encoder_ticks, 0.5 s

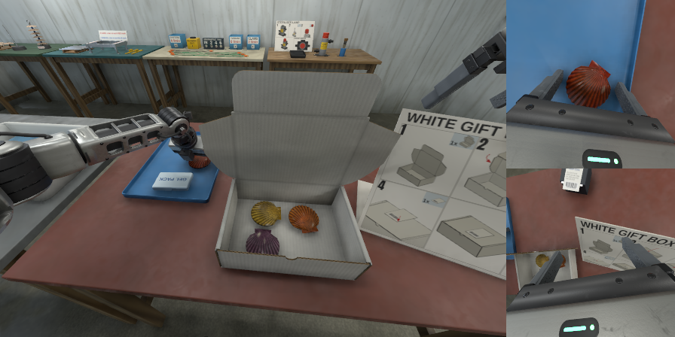R joints 84 65 -43 109 -97 108 33, 448 -330 318, 47 4 -88, 8 -100 0, 110. L joints 76 36 -86 71 -113 60 33, 625 222 21, 42 -5 -91, -12 -99 0, 96. Torso joints 361. Base. Head 3 42. Camera 123 5 441, 74 4 -67, 6 -100 0
2999,2786,1563,3287,948,3273,2428,110,2909,2458,1067,2860,761,2736,2425,96,361,0,0,2048,2087,2529

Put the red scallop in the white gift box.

2999,2786,1563,3287,948,3273,2428,110,2909,2458,1067,2858,761,2736,2424,82,361,0,0,2048,2086,2529
